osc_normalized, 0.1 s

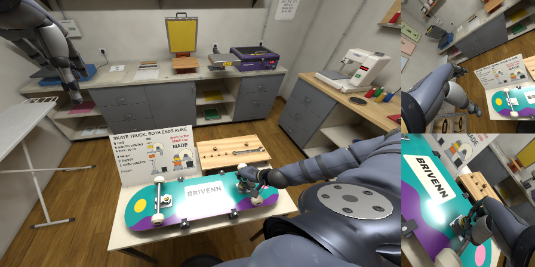R 324 -376 957, 0 0 -100, 99 14 0, 5, tips 17 32 107, 18 62 108, 6 43 74, -10 40 66, -21 39 60. L 468 48 1504, 0 0 -100, -100 0 0, 96, tips 15 12 123, 21 -106 124, 4 -106 125, -13 -107 122, -28 -104 102. Base. Camera 123 -38 1628, 64 -33 -70, -46 -89 0

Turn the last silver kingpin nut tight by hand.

[0.000, 0.000, 0.000, 0.000, 0.000, 0.000, 1.00, 0.006, 0.065, -0.037, 0.012, -0.055, -0.044, 0.000, 0.000, -0.013, 0.000, 0.000, -0.006, -0.001, -0.002, -0.017, 0.000, 0.000, 0.000, 0.000, 0.000, 0.000, -1.00, 0.000, 0.000, 0.000, 0.000, 0.000, 0.000, 0.000, 0.000, 0.000, 0.000, 0.000, 0.000, 0.000, 0.000, 0.000, 0.000, 0.000, 0.000]
